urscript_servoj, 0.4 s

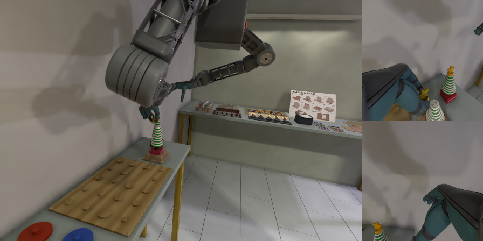R joints -65 22 20 129 93 -20 -32, 259 -304 266, 31 52 -79, 95 -20 24, 96, tips 15 -12 123, 21 106 124, 4 106 125, -13 107 122. L joints 12 43 -77 123 -8 -49 83, 261 -6 201, -13 -40 -91, -96 27 1, 8, tips 16 -32 124, 15 -63 125, 6 -45 62, -10 -43 56. Torso joints 768. Base. Camera -83 799 479, 24 -92 -30, -96 -27 7
servoj([-1.1371, 0.3819, 0.3491, 2.2583, 1.6189, -0.3493, -0.5617]) # right
rq_move(0) # right
set_thumb([0.015, -0.012, 0.123]) # right
set_index([0.021, 0.106, 0.124]) # right
set_middle([0.004, 0.106, 0.125]) # right
set_ring([-0.013, 0.107, 0.122]) # right
servoj([0.2162, 0.7529, -1.3475, 2.1437, -0.1349, -0.8482, 1.4413]) # left
rq_move(235) # left
set_thumb([0.016, -0.032, 0.124]) # left
set_index([0.015, -0.063, 0.125]) # left
set_middle([0.006, -0.045, 0.062]) # left
set_ring([-0.010, -0.043, 0.056]) # left
set_torso([0.768])
set_base([0.000, 0.000, 0.0000])

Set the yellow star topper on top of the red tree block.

servoj([-1.1362, 0.3829, 0.3481, 2.2583, 1.6169, -0.3484, -0.5592]) # right
servoj([0.1603, 0.6744, -1.3529, 2.0893, -0.2427, -0.8750, 1.4716]) # left
rq_move(255) # left
set_thumb([0.017, -0.041, 0.122]) # left
set_index([0.016, -0.054, 0.123]) # left
set_ring([-0.010, -0.042, 0.056]) # left
set_base([0.000, 0.000, 0.0001])
